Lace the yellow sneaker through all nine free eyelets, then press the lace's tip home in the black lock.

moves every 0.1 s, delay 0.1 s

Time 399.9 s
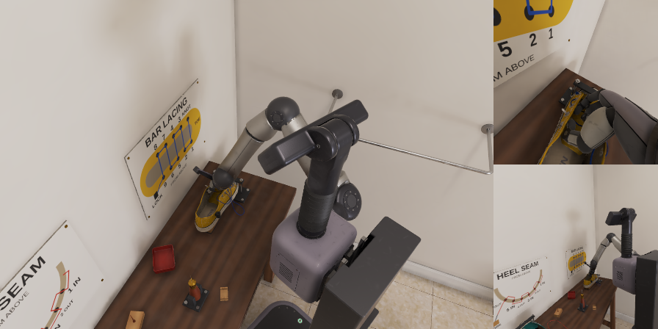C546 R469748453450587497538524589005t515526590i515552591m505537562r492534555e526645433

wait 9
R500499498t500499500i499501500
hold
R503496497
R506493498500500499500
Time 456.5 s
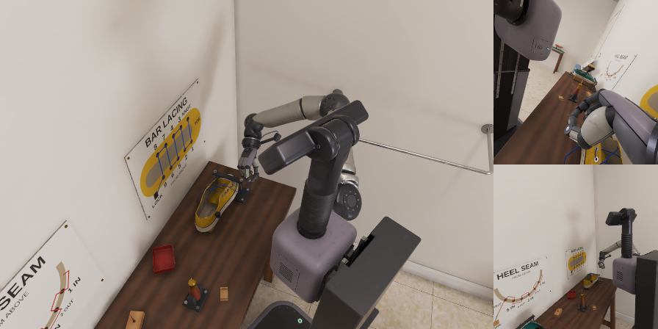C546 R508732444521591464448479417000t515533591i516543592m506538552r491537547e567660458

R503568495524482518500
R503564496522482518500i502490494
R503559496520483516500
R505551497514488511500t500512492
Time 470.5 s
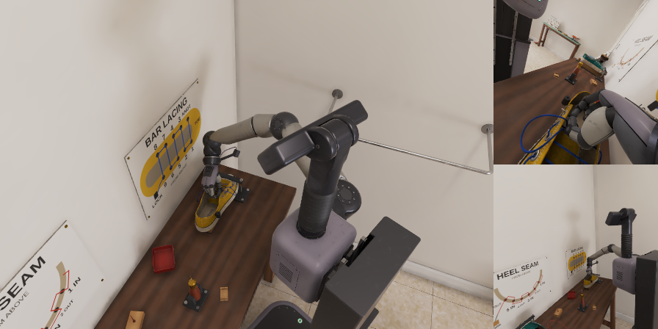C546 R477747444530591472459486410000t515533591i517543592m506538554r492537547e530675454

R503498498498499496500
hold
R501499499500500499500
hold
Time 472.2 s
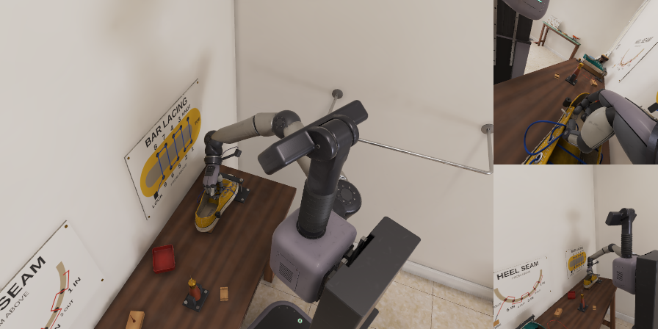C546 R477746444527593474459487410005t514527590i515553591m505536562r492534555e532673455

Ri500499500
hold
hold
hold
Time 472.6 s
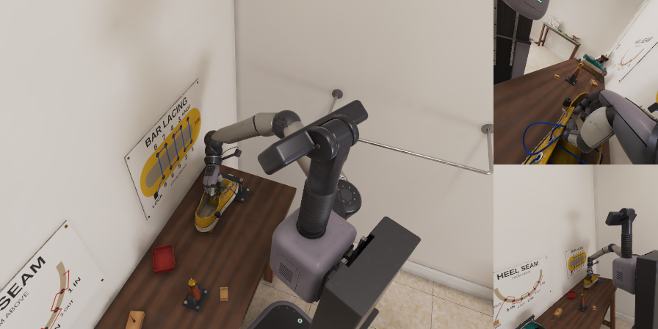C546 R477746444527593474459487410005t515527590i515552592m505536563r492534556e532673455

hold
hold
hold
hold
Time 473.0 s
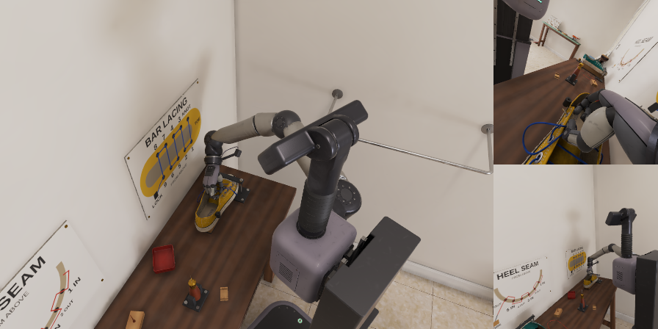C546 R477746444527593474459487410005t515527590i515552592m505536563r492534556e532673455

hold
hold
hold
hold
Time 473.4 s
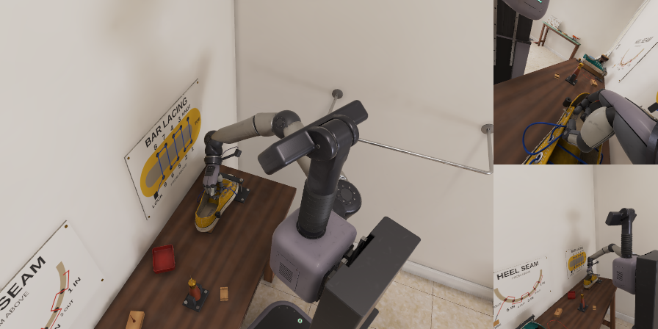C546 R477746444527593474459487410005t515527590i515552592m505536563r492534556e532673455

hold
hold
hold
hold
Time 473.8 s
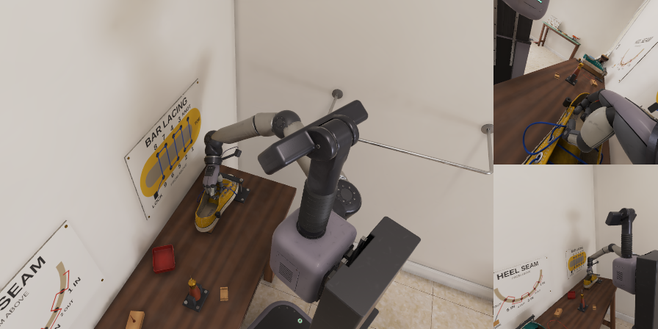C546 R477746444527593474459487410005t515527590i515552592m505536563r492534556e532673455

hold
R499498500
R498496500
R497494501
R496492501
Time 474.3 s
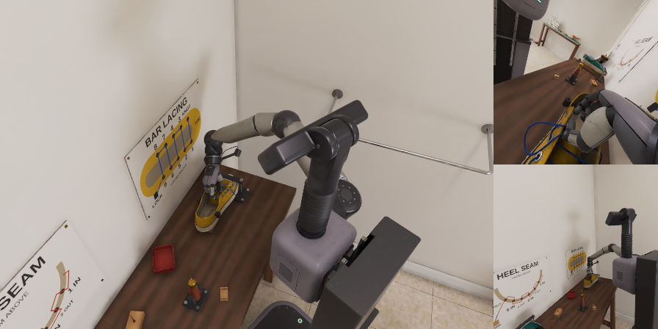C546 R477745444527593474459487410005t515527590i515552592m505536563r492534556e532673455

R497492502
R497493501
hold
R499498499
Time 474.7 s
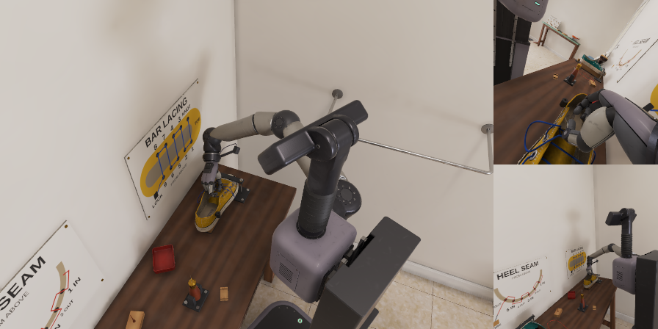C546 R476743445527593474459487410005t515527590i515552592m505536563r492534556e531672454

hold
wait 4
R499501498506499500500t500499500i500501500
R498503497512498500500
R496505496518497500500
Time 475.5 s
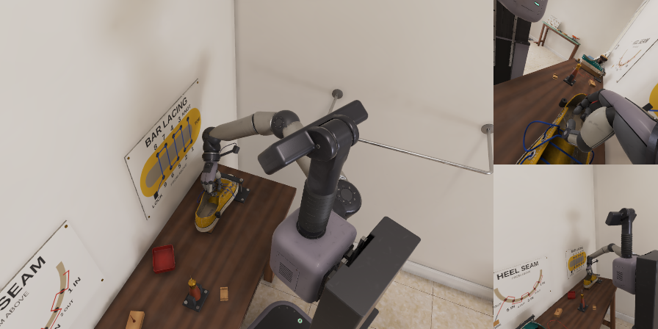C546 R476743445527593477459490409005t515527590i515553592m505536563r492534556e531671454

R495506496521496500500t500499500
R496507496521496500500
R497507497519496500500
R500507498515497500500
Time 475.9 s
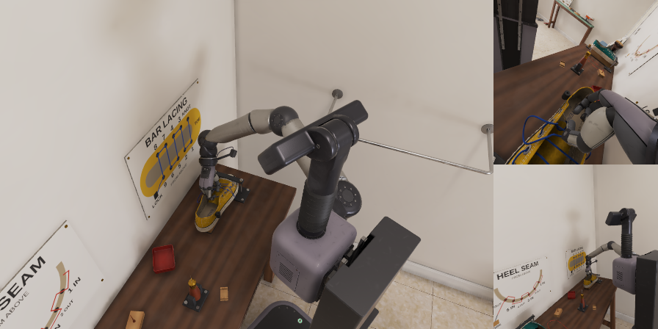C546 R474746445528596501463512408006t515526590i515553592m505536563r492534556e528663449

R501508499511498500500
R502508500508499500500
R502507499506499500500
R502504499
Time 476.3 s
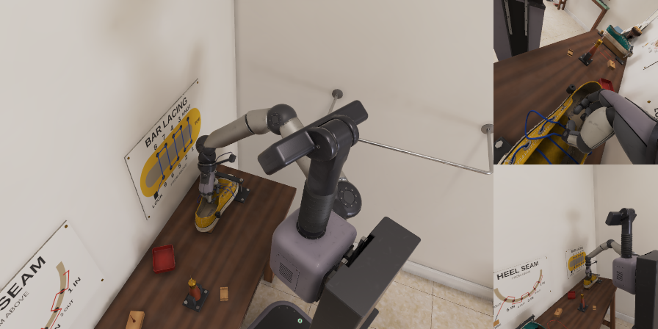C546 R475749445528595514465524409007t515526590i515553592m505536563r492534556e527661447

R501502499
hold
hold
hold
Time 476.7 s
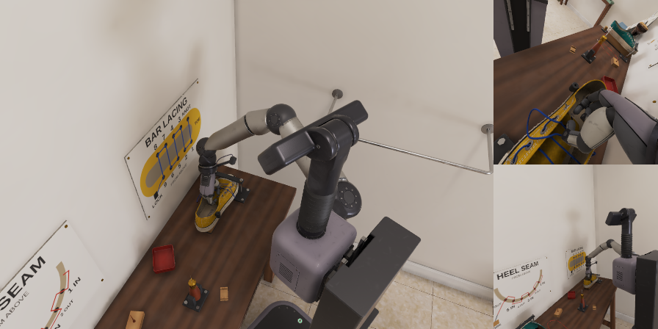C546 R475750445528595517466526410007t515526590i515553592m505536563r492534556e527661447

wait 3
Rt500505500i500495500
hold
hold
Ri501495500
Rt500502500i501495500
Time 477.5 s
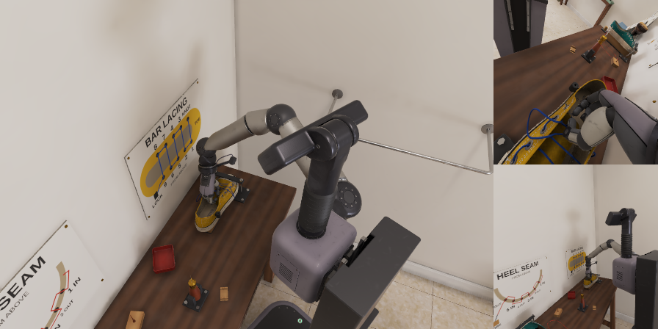C546 R475750445528595517466526410000t515530590i515549592m505536563r492534556e527661447

Rt500502500i501495500
Rt500503500i501495499
Rt500504500i500495499
Ri500495499
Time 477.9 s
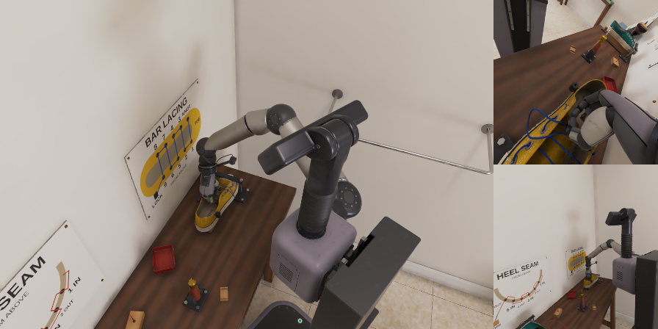C546 R475750445528595517466526410000t515532590i516543592m505536563r492534556e527661447

Rt500504500
Rt500505499i501496498
Rt500503498
Rt501507496i502493495m500500498r500500498
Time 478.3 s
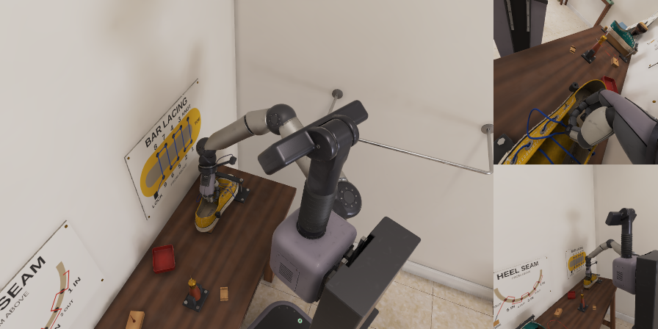C546 R475750445528595517466526410000t514533592i516542593m505536563r492534556e527661447

Rt501508495i502492494m500500497
Rr500500497
Rm500500497
R500498499m500500497r500500498
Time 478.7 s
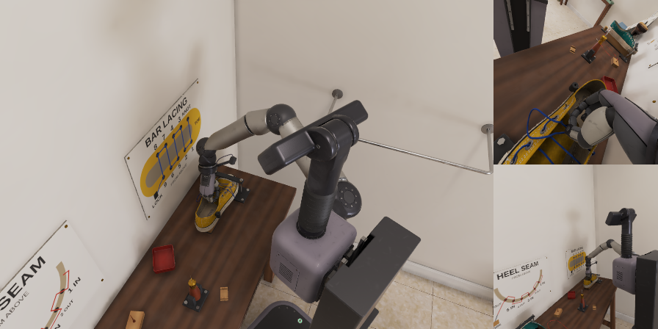C546 R475750445528595517466526410000t515533591i516542592m505537560r492534553e527661447

R500497499r500500498
R501495498498500499500m500500497r500500498
R503494497496500498500r500500498
R505494497493500498500m500500497r500500498
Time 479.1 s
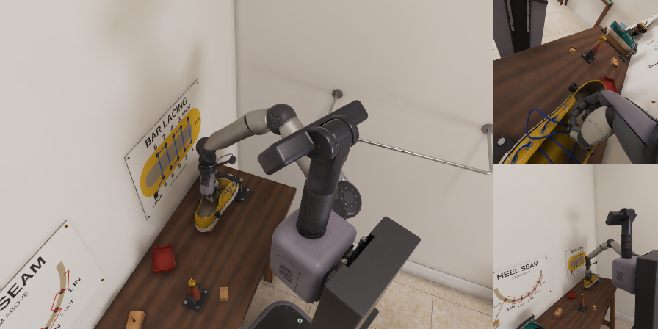C546 R475749445528595515466525409000t515533591i516542592m505537556r492534551e527661447

R506495498492500498500r500500498
R506496498492500499500m500500498r500501498
R505496497492500499500m500501498
R503497497494500499500
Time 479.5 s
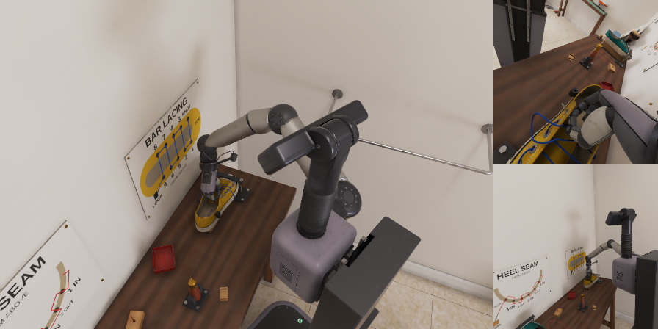C546 R477747445530595507467517407000t515533591i516542592m505537554r492534548e529663449

R502498498r500501499
hold
hold
Rr499501499
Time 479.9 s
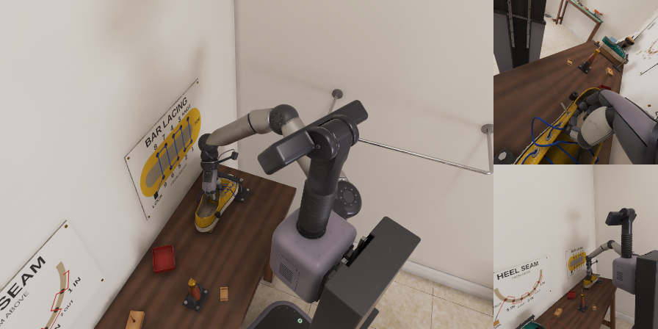C546 R478747444531595503467513407000t515533591i516542592m505538553r492535547e529663450

hold
hold
hold
hold
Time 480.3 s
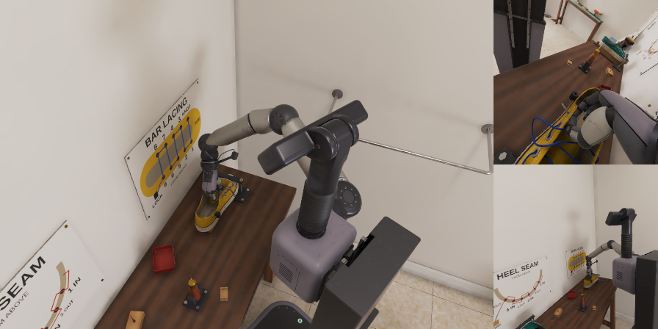C546 R478747444531595503467513407000t515533591i516542592m505538553r491536547e529663450

hold
Rt501506496i502494495m500500501r500500501
R501499500t500501498i500501498m500498503r501499504
Rt500494499i499508499m500500505r501497506
Rt500492500i499511500m500499505r500499506
Rm500500504r500499505
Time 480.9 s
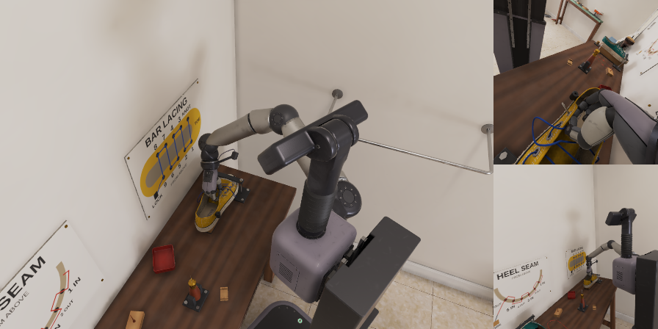C546 R478747444531595503467513407000t515531590i516546591m505537556r492534551e529663450

R499499499i499507500m500500502r500500504
R497496499i499505500m500500504
R495493499500500501500i499503500r500500501
R494490500498501504500i500499500
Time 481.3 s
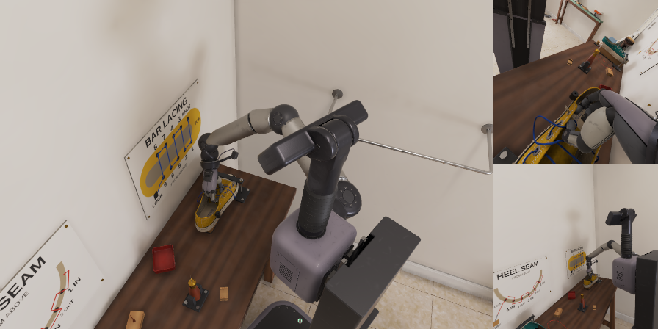C546 R477746444531595503467513407007t515526591i514555591m505536560r492534556e529663450

R494488501495502507500t500501500i500497500
R497488502492502511500t501505499i501497499r500500499
R500489502490502515500t500501500i500498500r500499500
R508492502488503518500t501503498i501496498r500500499
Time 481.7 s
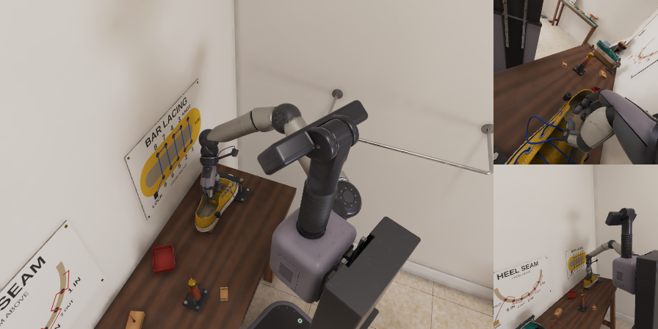C546 R475743445522597496464504407004t515528590i515553591m505536562r492534555e534664453

R515494502487503518500t500507496i501491496m500500498r500500498
R516497502489503515500t500499500i500500501m500500501r500501500
R512498501492502511500t500501500i500498500m500500499r500501500
R506499500496501506500t499495503i499505503m500500501r500500501
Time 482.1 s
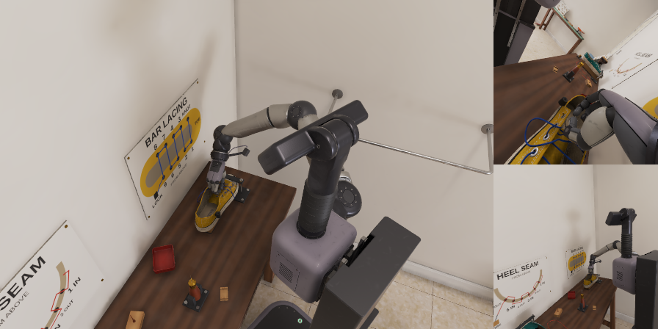C546 R479741446502598482462484409000t515531589i515549590m505536562r492534554e547667459

hold
Rr500499501
Rt500499500i500501500
hold
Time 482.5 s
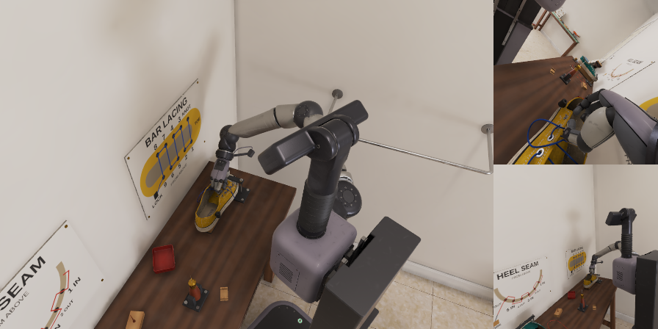C546 R480741446498598479462480410004t514527590i515552592m505536562r492534556e548667459

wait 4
R501499497504499503500
R502499496508498507500
R504498495513496511500
R505498494517495514500
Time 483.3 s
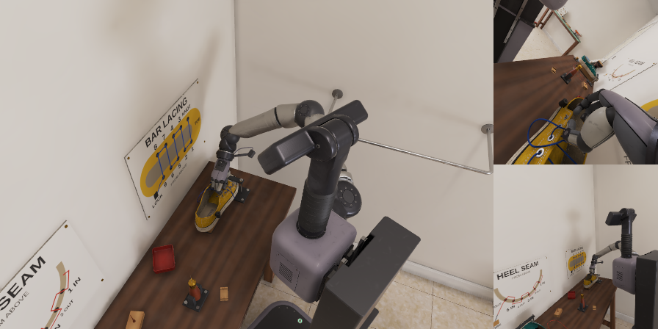C546 R480741445494599485465483408004t514527590i515552592m505536562r492534556e552665459

R506497493519495516500
R505497492520495517500
R505498492520495517500
R505499492520495517500
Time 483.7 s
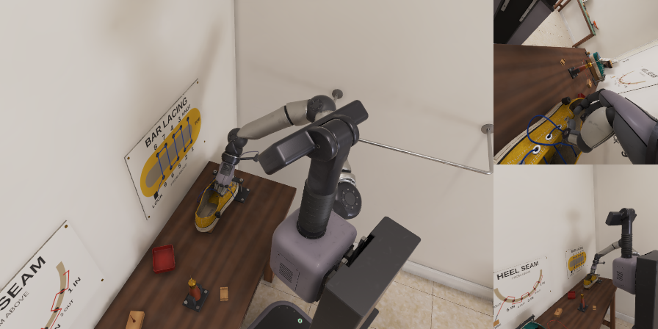C546 R482741444475597506472499404004t514527590i515552592m505536562r492534556e560660458

R505500492520495517500
R503501493520495517500
R502504494520495517500
R500506494520494516500
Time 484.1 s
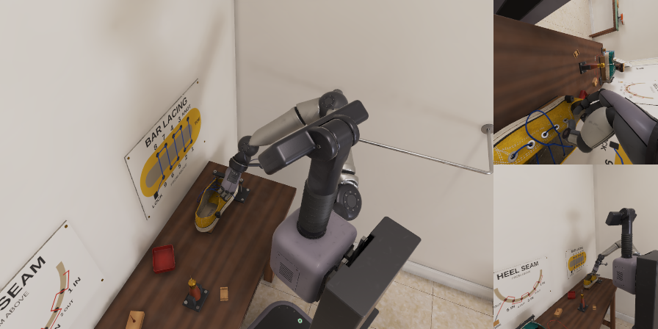C546 R483741443455585527476517404004t514527590i515552592m505536562r492534556e566656456

R499507494519495516500
R499507495518495515500
R499506496515496512500
R499504497511497509500
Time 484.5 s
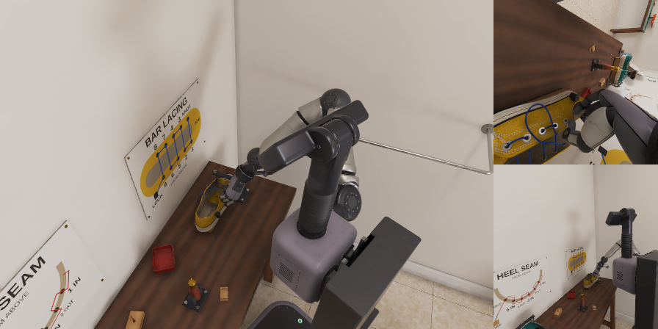C546 R482743441438567541477534409004t514527590i515552592m505536562r492534556e564651453

R499502498
hold
hold
hold
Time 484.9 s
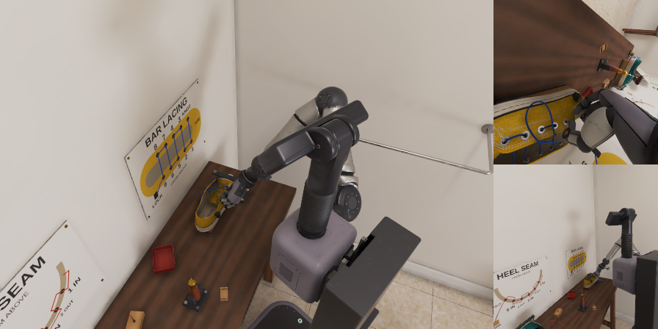C546 R482743441434561544477539411004t514527590i515552592m505536562r492534556e562650452

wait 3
R499500500
R498500500
R496501501
R495502502
R495502502
